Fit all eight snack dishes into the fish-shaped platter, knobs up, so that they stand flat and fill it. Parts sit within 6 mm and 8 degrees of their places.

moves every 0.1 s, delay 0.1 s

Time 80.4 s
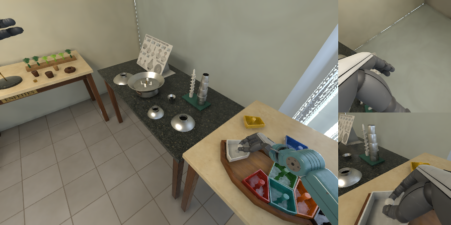C544 R579636339445579527544500590005t516532624i516559625m506545563e606600232 L420521328592483536535491407096t515512623i521394624m504394625e388592251

R501506500
R500505500
R500505499
R500503499
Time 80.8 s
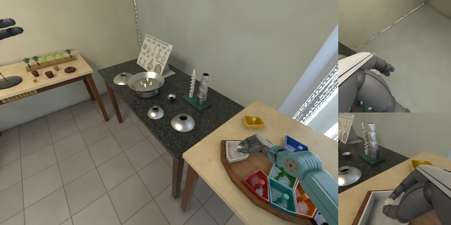C544 R579638339445579527544500590005t516532624i516559625m506545563e605601232 L420521328592483536535491407096t515512623i521394624m504394625e387592251

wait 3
R500501500t501511497i502489497
Rt500504499i500496499
R500500500t500499500i500501500
Rt500499500i500501500
Rt500498500i500502500
Rt500498500i499502500
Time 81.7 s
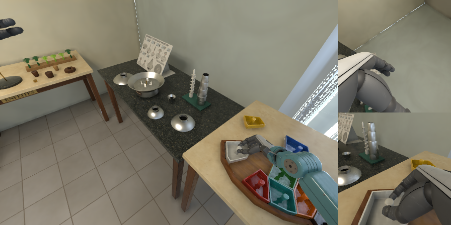C544 R579639339445579527544500590008t516530624i516561626m506545563e605601232 L420522328592483536535491407096t515512623i521394624m504394625e388592251

Rt500494500i499507500m500499502
Rt500491500i500511500m500500502
Rt500494500i500509500m500499504
Rm500499508
Rm500499508
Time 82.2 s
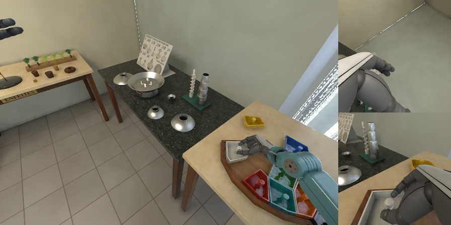C544 R579639339445579527544500590019t516523624i515569626m506545565e605601232 L420522328592483536535491407096t515512623i521394624m504394625e388592251

Rt499500500
hold
R500499500m500500502
R500498500
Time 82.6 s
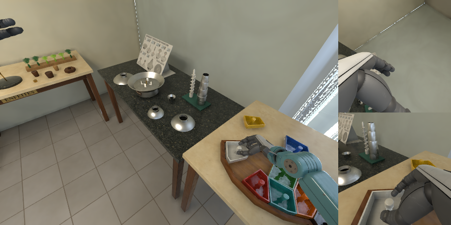C544 R579639339445579527544500590021t515522624i515572626m506544573e605601232 L420521328592483536535491407096t515512623i521394624m504394625e388592251

R500497500
R500496500
R500493500
R500489500
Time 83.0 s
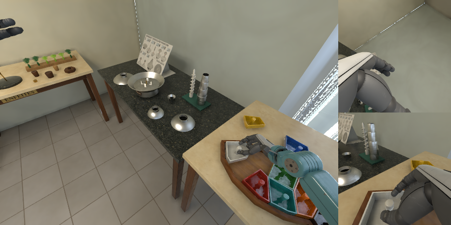C544 R579637339445579527544500590021t515522624i515572626m506544574e606601232 L420521328592483536535491407096t515512623i521394624m504394625e388592251

R500483500
R500479500
R500481501
R500486501
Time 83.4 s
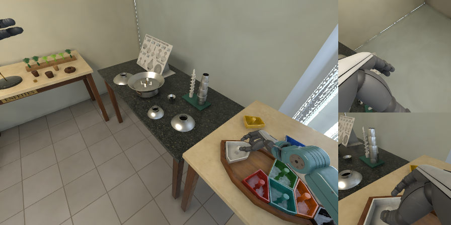C544 R579630339445579527544500590021t515522624i515572626m506544574e607600232 L420521328592483536535491407096t515512623i521394624m504394625e388592251

R500493500
hold
hold
hold
B502496500
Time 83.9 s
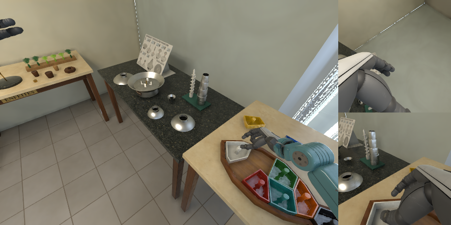C544 R579627339445579527544500590021t515522624i515572626m506544574e608599233 L420521328592483536535491407096t515512623i521394624m504394625e388592251

B510487499
B520475499
B527464499
B531460499
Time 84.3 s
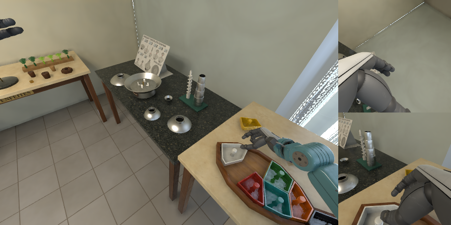C543 R579627340445579527544500590021t515522624i515572626m506544574e609599233 L420522328592482536535491407096t515512623i521394624m504394625e389592252

B529462498
B523469498
B514481499
hold
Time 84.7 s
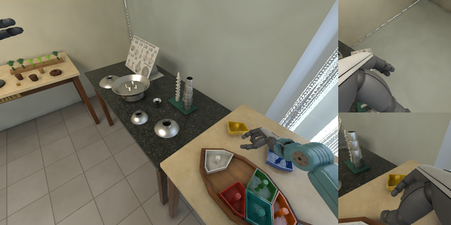C544 R579628339445579527544500590021t515522624i515572626m506544574e606599232 L420521327592483536535491407096t515512623i521394624m504394625e386592250

hold
hold
hold
hold
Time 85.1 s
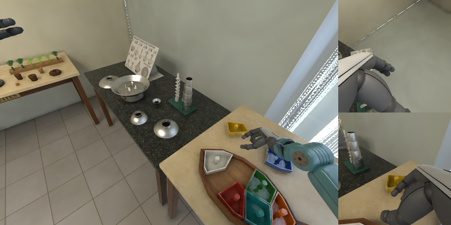C543 R579627339445579527544500590021t515522624i515572626m506544574e609599233 L420522328592483536535491407096t515512623i521394624m504394625e388592252

hold
hold
hold
hold
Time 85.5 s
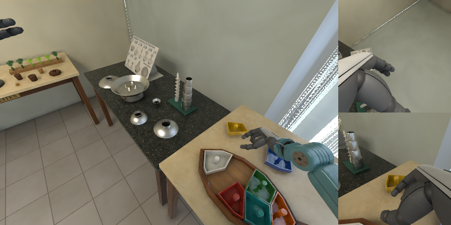C544 R579628339445579527544500590021t515522624i515572626m506544574e608599233 L420522328592483536535491407096t515512623i521394624m504394625e388592252

hold
R502500504500502500500
R504500509500504500500
R507500516500507500500
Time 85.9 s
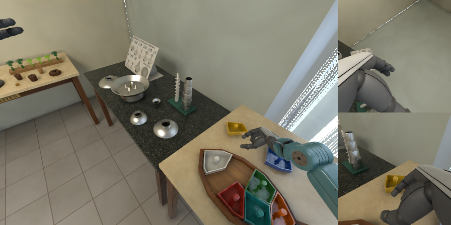C544 R580628341446579528546500589021t515522624i515572626m506544574e608599233 L420521328592483536535491407096t515512623i521394624m504394625e388592252

R511499523500510501500
R514499530501514501500
R516500534501516500500
R516502535501517500500
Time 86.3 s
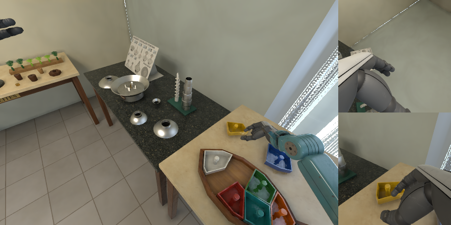C544 R584628351450578537559500580021t515522624i515572626m506544574e603600240 L420521328592483536535491407096t515512623i521394624m504394625e387592251

R516504534501516500500
R514508528500515500500
R511511522500512500500
R506513514501508500500
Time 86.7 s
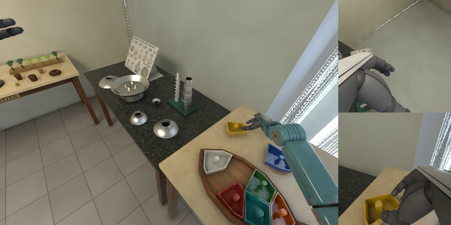C544 R591630365459578547576501566021t515522624i515572626m506544574e594600252 L420522328592483536535491407096t515512623i521394624m504394625e388592251

R503512506501504499500
R501507502
hold
hold
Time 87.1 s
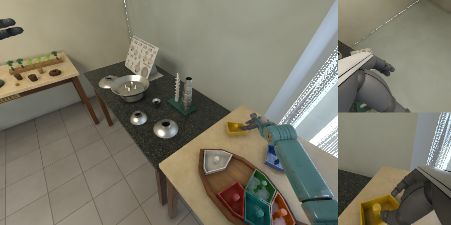C544 R592634367461578550579500562021t515522624i515572626m506544574e590600255 L420521328592483536535491407096t515512623i521394624m504394625e388592251

hold
R496506504t500505500i500494500
R492512509499500500500
R490516512t500505500i500493500
R490516512t500504500i500493500
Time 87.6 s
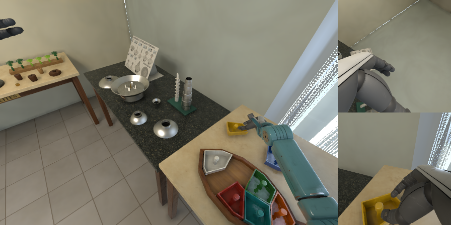C544 R591636369462578549579500562018t515524624i515570626m506544574e588600257 L420521328592483536535491407096t515512623i521394624m504394625e387592252

R492512509t500504500i500493500
R495507506t500504500i500493500
R498503503t500504500i501493500
Rt500504500i500498499
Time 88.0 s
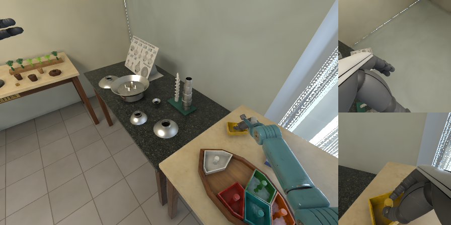C544 R588641373462578549579500562008t515530624i515561626m506544574e584598262 L420521328592483536535491407096t515512623i521394624m504394625e388592251

Rt500504499i501493498m500500499
Rt501510497i502488496m500500497
Rt501514495i503484494
Rm500500497
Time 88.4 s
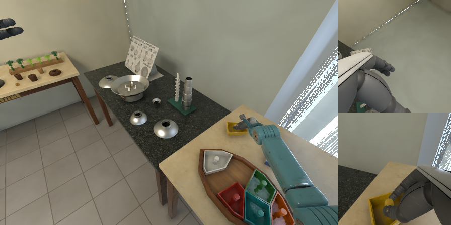C544 R587642373462578549579500562005t515531624i516558626m506544573e583598262 L420522328592483536535491407096t515512623i521394624m504394625e388592251

Rt501516495i502484494m500500497
Rm500500497
Rt502515496i503485495m500500497
hold
R500499500m500500497
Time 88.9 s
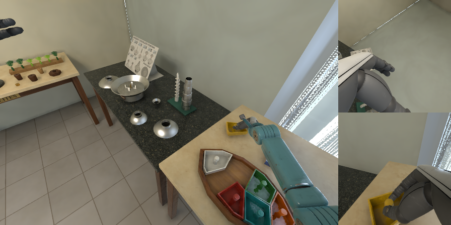C544 R587642373462578549579500562005t515531624i516558626m507544568e583598262 L420521328592483536535491407096t515512623i521394624m504394625e388592251

R500494500
R500486500m500500497
R499474497
R496465492500499500500m500500497e512502491
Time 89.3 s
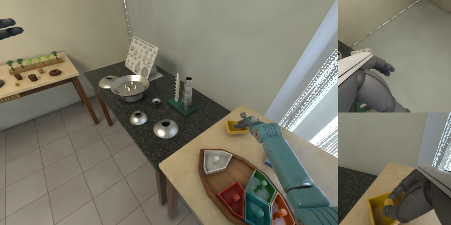C544 R587638373462578549579500561005t516531624i517558626m507544565e584598261 L420521328592483536535491407096t515512623i521394624m504394625e387592251

R489464480500496500500e516506482
R483470468500493500500
R478481459500492501500
R476491455500492501500
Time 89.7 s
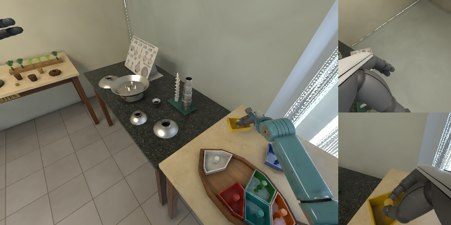C544 R582624363459578547575500566005t515531624i517558626m507544563e589601254 L420521327592483536535491407096t515512623i521394624m504394625e387592251

R475498453500492500500
R474500453500491500500
R474500453500491500500e509507462
R474500453500492500500e509505463
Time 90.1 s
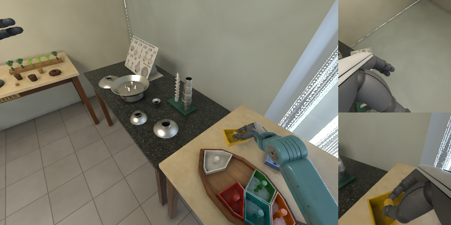C544 R572623346454578542568500573005t515531624i517558626m507544563e593607238 L420521327592483536535491407096t515512623i521394624m504394625e387592251

R474501453500492501500
R474501453499491501500
R475501453499491500500
R475503454500492500500
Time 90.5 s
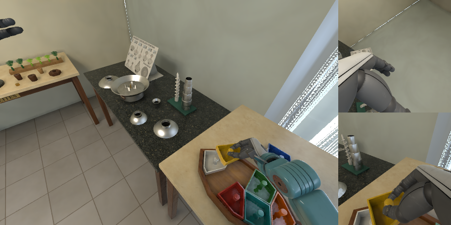C544 R561623326449578537559500581005t515531624i517558626m507544563e596609222 L420521327592483536535491407096t515512623i521394624m504394625e387592251

R477508459500492500500
R481512467500493500500t503515495m500501500
R489515480
R496514492500498501500
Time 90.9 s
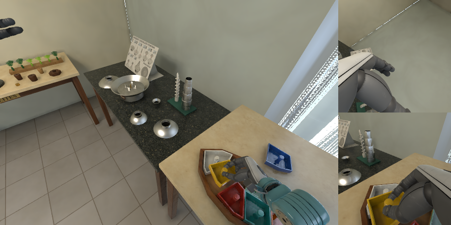C544 R551627307446578531549500587005t516531624i517558626m507544563e596608208 L420521327592483536535491407096t515512623i521394624m504394625e387592252

R499509499
hold
hold
hold
R501500499500501499500
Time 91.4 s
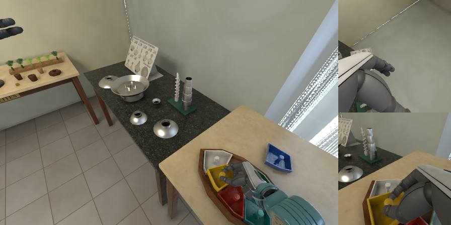C544 R551630306445578530548500588005t516531624i517558626m507545563e595608205 L420521327592483536535491407096t515512623i521394624m504394625e387592251

R501502499500502497500
R500503499500502496500
R500504499
R500505499e502498499
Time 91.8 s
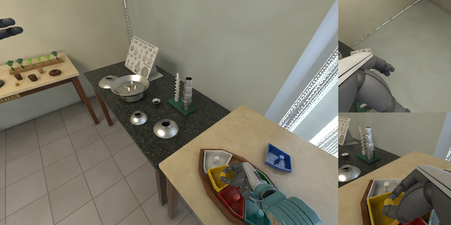C544 R551631306448580531550498587005t516531624i517558626m507545563e594609204 L420521327592483536535491407096t515512623i521394624m504394625e387592251

R500506500
R500505500
R500505500
R500505500
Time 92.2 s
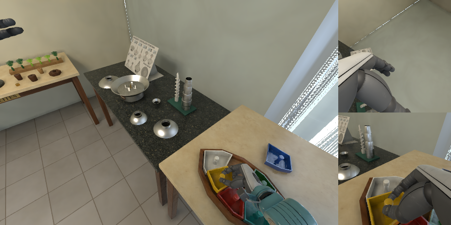C544 R551633306449580531550498587005t516531624i517558626m507545563e594609204 L420522328592483536535491407096t515512623i521394624m504394625e387592251

R500505500
R500505500
R500505500
R500505500
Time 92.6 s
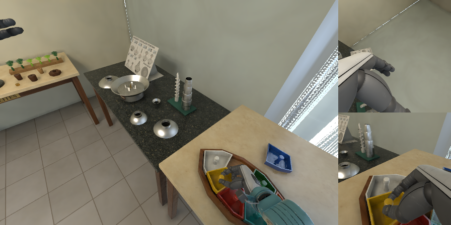C544 R551636306449580531550498587005t516531624i517558626m507545563e593609203 L420522328592483536535491407096t515512623i521394624m504394625e388592251

R500505500
R500505500
R500505500
R500504500
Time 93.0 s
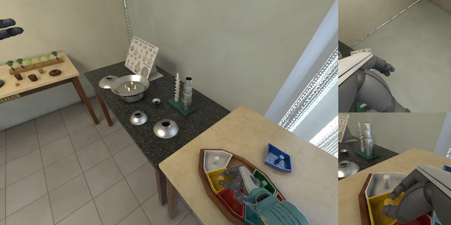C544 R551638306449580531550498587005t516531624i517558626m507545563e593609203 L420522328592483536535491407096t515512623i521394624m504394625e388592251

hold
hold
Rt502511497i501488496
R500500500t501504499i500496499
R500499500t500499500i500501500
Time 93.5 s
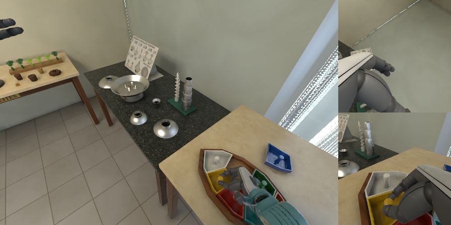C544 R551639306449580531550498587005t517531624i517558626m507545563e593609203 L420522328592483536535491407096t515512623i521394624m504394625e388592251

R500498500t500499500i500501500
R500497500t500498500i500502500
R500495500t500498500i500502500
R500490500t500494500i500507499m500500502
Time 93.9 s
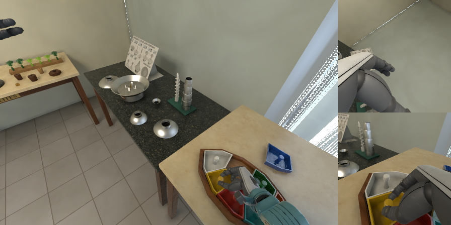C544 R551638306449580531550498587009t516529624i517561626m507545563e593609203 L420522328592483536535491407096t515512623i521394624m504394625e388592251

R501486500t499490500i499512499m500500504
R505483501500505500500t499493500i499510499m500500506
R509482503500511500500t499497500m500500506
R513485503500516500500i499502500m500500506
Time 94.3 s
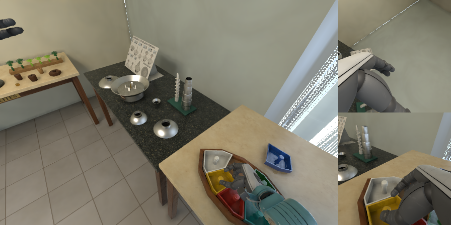C544 R552632307450580534554498584022t515521624i516571625m507545568e593609204 L420522328592483536535491407096t515512623i521394624m504394625e387592251

R515491504500519500500t500501500i499500500m500499505
R517495504500520500500
R517497505500520500500e474508503
R518498505500520500500e476507505
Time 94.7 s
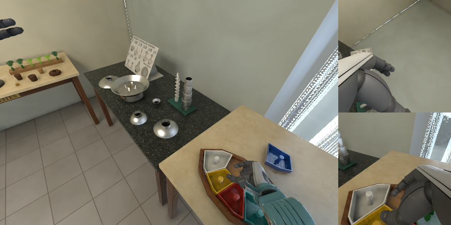C544 R558628308459580544572498569022t515521624i515572625m507544573e582613203 L420522328592483536535491407096t515512623i521394624m504394625e388592251

R518499506500520500500e475507507
R518500506500520500500e480506510
R518500506500520500500e492504514
R519500506500519500500e503502518
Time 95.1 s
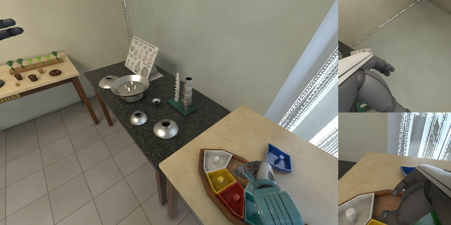C544 R568628311475580555591499542021t515522624i515572625m507544574e573616206 L420522328592483536535491407096t515512623i521394624m504394625e388592251

R519500506500519500500e503502519
R519500506500520500500e503501521
R518500506500520500500e506499524
R519500507500520500500e506499525
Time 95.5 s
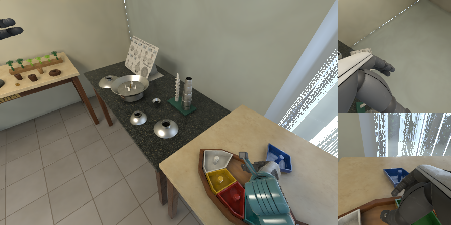C544 R575628314490579560598499518021t515522624i515572625m507544574e574616214 L420521328592483536535491407096t515512623i521394624m504394625e387592251

R519500507500519500500e504498526
R518500507500519500500e502498526
R518499507500520500500e496498525
R519500507500520500500
